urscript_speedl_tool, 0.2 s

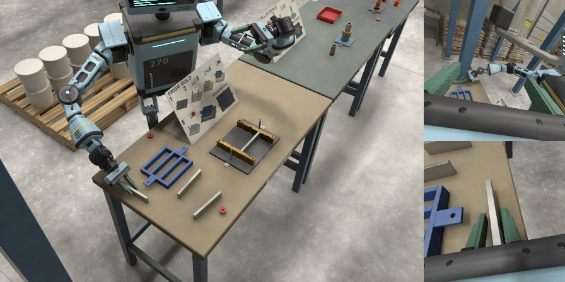R -336 1394 1022, 67 59 -45, -56 -1 -83, 25. L 125 865 1381, -91 7 -40, -40 -15 90, 110. Base. Camera 2278, 1 73 69, 100 -1 0

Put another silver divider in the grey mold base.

speedl(in_tool([0.000, 0.000, 0.000, 0.00, 0.00, 0.00]), a=5) # right
rq_move(255) # right
speedl(in_tool([0.000, 0.000, 0.000, 0.00, 0.00, 0.00]), a=5) # left
rq_move(0) # left
set_base([0.000, 0.000, 0.00])
